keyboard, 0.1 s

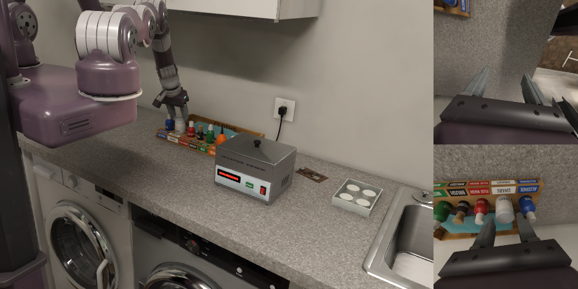R -126 469 1349, 17 90 39, -91 -1 42, 47. L -414 325 1301, 0 100 -1, -58 -1 -81, 70. Base. Camera 579, 2 40 92, 100 -5 0

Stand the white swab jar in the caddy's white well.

R> a4 r10 s8 z3
